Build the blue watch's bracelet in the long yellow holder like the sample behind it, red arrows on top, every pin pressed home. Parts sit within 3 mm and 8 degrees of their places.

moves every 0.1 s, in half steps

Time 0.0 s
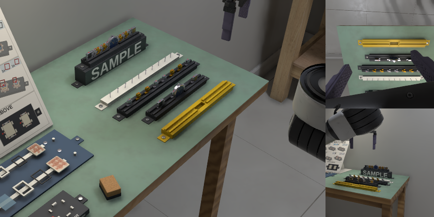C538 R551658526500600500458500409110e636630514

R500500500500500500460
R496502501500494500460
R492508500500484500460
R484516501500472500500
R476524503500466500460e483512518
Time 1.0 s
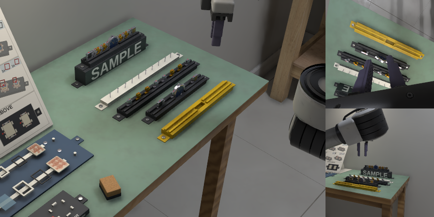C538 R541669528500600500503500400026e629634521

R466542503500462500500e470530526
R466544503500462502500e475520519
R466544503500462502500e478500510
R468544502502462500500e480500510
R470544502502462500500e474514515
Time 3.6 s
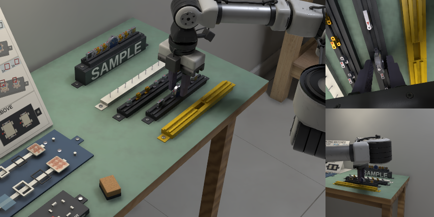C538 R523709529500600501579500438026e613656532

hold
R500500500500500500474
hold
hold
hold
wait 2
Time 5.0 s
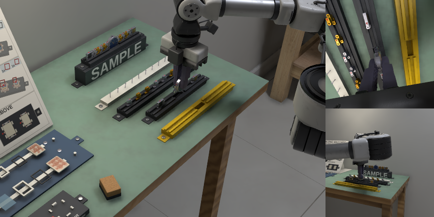C538 R524703528500600501579501438010e615652531

R544496463
R549498460e550498482
R546500463e543494481
R535506473
R521512482
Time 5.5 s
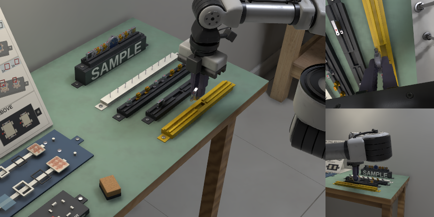C538 R535703519500600501579501438010e625652527

R509510492
R504506497
hold
R500500500
hold
R500502500
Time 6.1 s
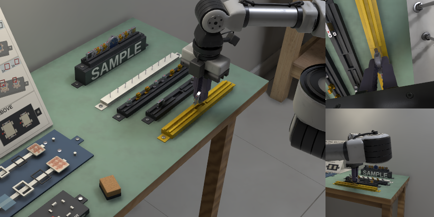C538 R536704518500600501579500438010e626653527

R500510502
R500516502
R500520502
R500518500
R500516500
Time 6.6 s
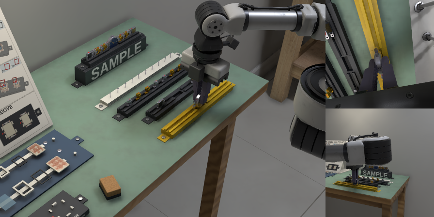C538 R536707519500600501579501438010e626655527

R500518500
hold
hold
hold
R500506500
R500496500
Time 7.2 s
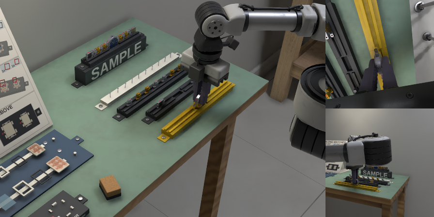C538 R536707519500600501579501438010e626655527

R500490500500500498500
R502486502
hold
hold
hold
R500502500
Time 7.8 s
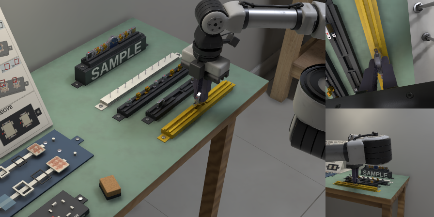C538 R537705519501600501579500438010e626654527

R500506500
R500512500
R500516500
R500516500
R500514500
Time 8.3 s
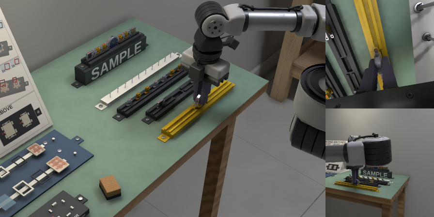C538 R537707519500600501579501438010e626655527

hold
Re502500500
hold
hold
hold
R500504500
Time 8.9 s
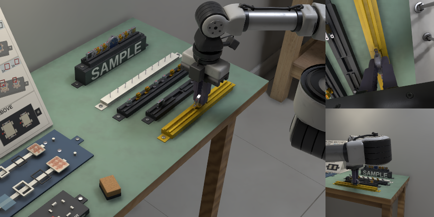C538 R537707519500600502579501438010e627655527

R500494500
R500490500
R500486500
hold
R500496500
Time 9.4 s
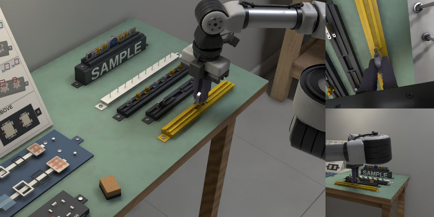C538 R537705519501600501579500438010e626654527

hold
hold
R500502500
R500506500
R500514500
R500518500
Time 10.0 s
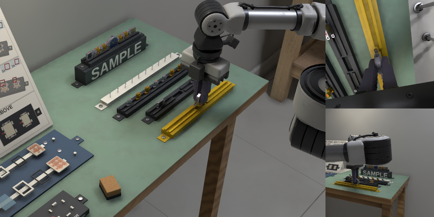C538 R537707519501600501579500438010e626655527

R500516498
R500512500
R500508500
hold
R500500500
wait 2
R500500500500500500514
hold
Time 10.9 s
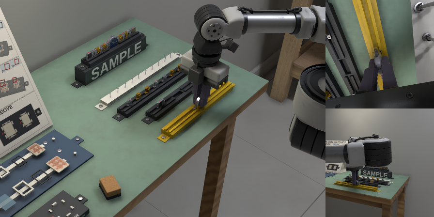C538 R537709519501600501579500438010e626656527

hold
hold
hold
hold
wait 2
R500468500e500478498
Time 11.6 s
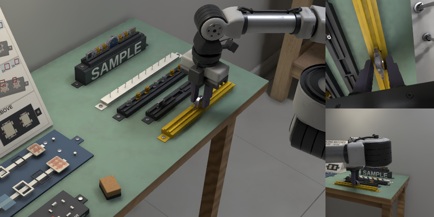C538 R537709519501600501579500438024e626656527

R498440502500500500494e495462497
R493446516
R485476529
R472496556
R462500577
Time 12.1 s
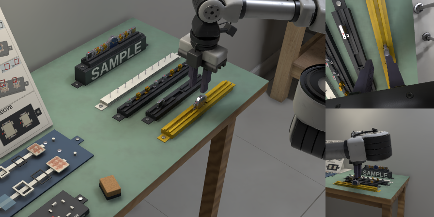C538 R534700524501600501579500438024e624651528

R454500590
R453502595e450498518
R456504590
R462506579
R472516556
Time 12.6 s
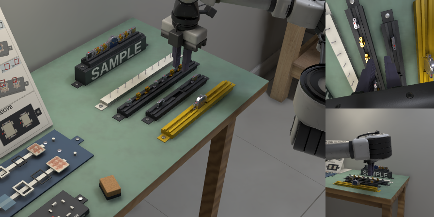C538 R523701546501600500579500438018e612652532

R483522536
R491516516
R497506507
hold
hold
hold
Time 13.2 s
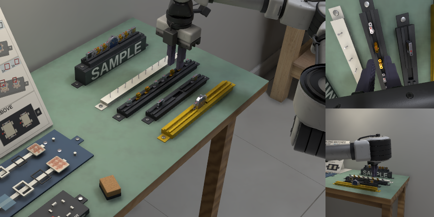C538 R521704551500600501579500438018e609654533

R498512500
R498524500
R498526500
R500518500e500500500
R500510500e500498500
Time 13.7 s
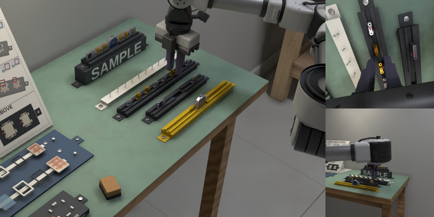C538 R520708551500600501579500438018e609656534

hold
hold
R500498500500500500482
hold
hold
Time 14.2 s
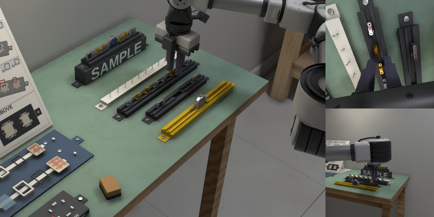C538 R520708551500600501579500438018e609656534

hold
hold
hold
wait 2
R500484500
R502470498
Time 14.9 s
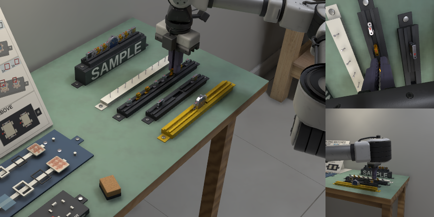C538 R520706551500600501579500438005e609656534

R510464490
R522470479
R542480463e544486485
R557490448e561492480
R567496438e572496474
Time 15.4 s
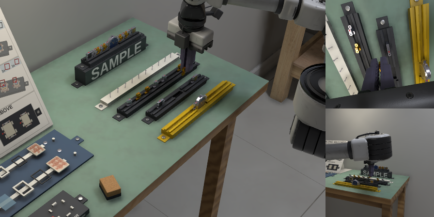C538 R529701543500600502579501438005e617652531

R571498435e572498470
R567502438
R559502446
R541512459
R526520475
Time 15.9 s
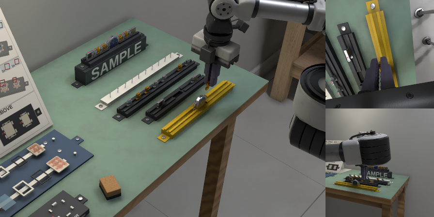C538 R543702530500600501579500438005e633654524

R512518489
hold
hold
hold
R500514498
R500526498
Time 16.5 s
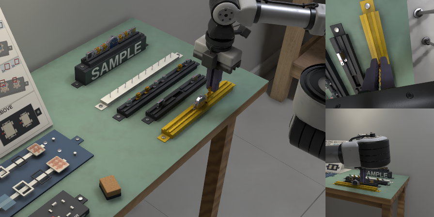C538 R544706529501600501579500438005e634655523

R500528500
R500516500
R497506494
R492500491e493492503
R492500489
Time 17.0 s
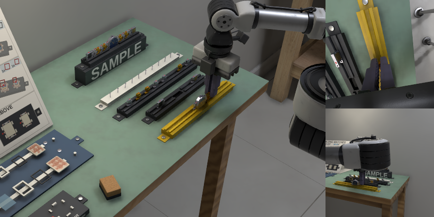C538 R544708528501600501579500438005e634657523

R494500491
hold
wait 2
R500500500500500500510
R500500500500500500509
hold
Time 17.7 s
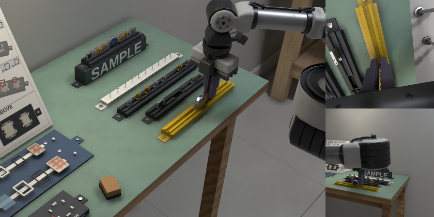C538 R543708527501600501579500438006e633657524

hold
hold
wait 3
R500482500
R498468502
R491468514
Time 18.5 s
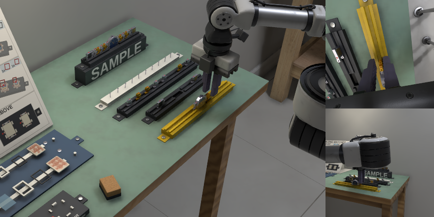C538 R543705527501600501579500438014e633655524

R482482532
R467492559e463494519
R455498582e450492524
R445500596e436496529
R442502601e432498528
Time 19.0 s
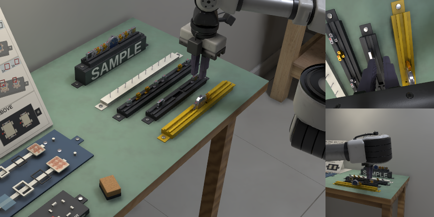C538 R534703542501600501579500438014e623654528

R441500603
R441500603
R445504596
R452510587
R465518562e451502510
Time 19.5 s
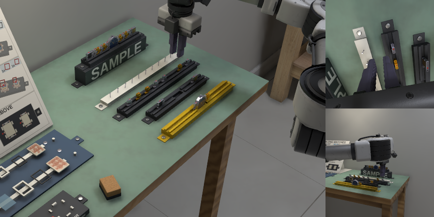C538 R520703567500600500579500438014e605655534

R477522539e469504506
R491516518
R497508507
hold
hold
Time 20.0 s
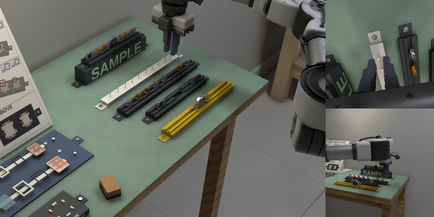C538 R517706572500600501579501438014e600656535

hold
R498508500
R498516502
R498520502
R500516500
hold
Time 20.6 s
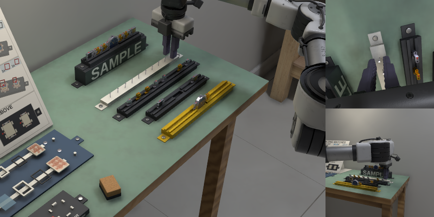C538 R517709572500600501579501438014e600658535

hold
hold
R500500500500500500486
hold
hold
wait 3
